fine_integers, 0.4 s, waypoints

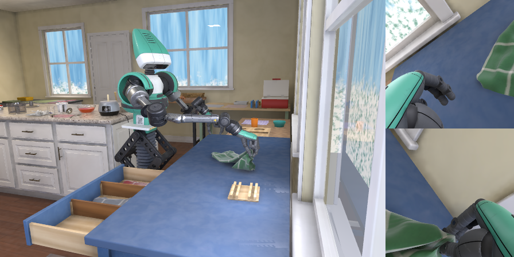R 693 -291 923, 16 1 -99, 90 41 15, 0, tips 15 40 126, 25 50 126, 7 52 127, -10 43 56, -22 42 51. L 420 85 934, 4 1 -100, -98 -18 -4, 49, tips 15 -15 125, 23 -79 125, 6 -79 125, -10 -41 66, -22 -39 60. Base. Camera 849 -1639 1329, -31 93 -20, 95 31 -3
69322,-29137,92278,16284,25289,1528,0,1456,4019,12564,2523,5041,12578,665,5215,12687,-999,4320,5580,-2181,4164,5105,41997,8535,93373,-23857,19902,-359,4856,1484,-1505,12451,2339,-7864,12510,623,-7858,12547,-990,-4053,6561,-2151,-3880,5979,0,0,0

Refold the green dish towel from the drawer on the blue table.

69323,-29111,92253,16281,25289,1494,0,2014,7976,10492,1833,3275,11748,396,3167,11447,-1012,4345,5559,-2142,4164,5106,42035,8238,93346,-23937,19814,-354,4554,1484,-1805,12451,2339,-7564,12510,623,-7558,12547,-991,-4056,6574,-2099,-3890,5917,-1,4,-1
